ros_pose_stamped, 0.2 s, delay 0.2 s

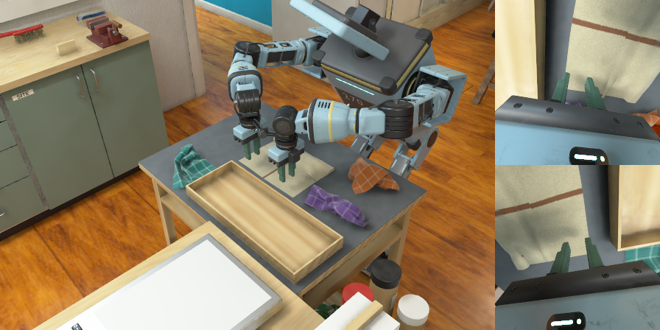R 591 -91 897, -1 0 -100, 100 0 -1, 29. L 590 77 898, -1 0 -100, -100 1 1, 30. Base. Camera 1425 945 1890, -48 -62 -62, -76 65 -6
right_pose: {position: {x: 0.5908, y: -0.0910, z: 0.8971}, orientation: {x: -0.707, y: -0.707, z: 0.001, w: 0.004}}
right_gripper: {position: 0.0291}
left_pose: {position: {x: 0.5900, y: 0.0765, z: 0.8979}, orientation: {x: 0.704, y: -0.711, z: -0.003, w: 0.002}}
left_gripper: {position: 0.0303}
base: {forward: 0.0000, left: 0.0000, turn_left: 0.000}

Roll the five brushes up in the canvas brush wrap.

right_pose: {position: {x: 0.5921, y: -0.0914, z: 0.8890}, orientation: {x: -0.707, y: -0.707, z: 0.001, w: 0.003}}
left_pose: {position: {x: 0.5912, y: 0.0770, z: 0.8896}, orientation: {x: 0.704, y: -0.710, z: -0.003, w: 0.003}}
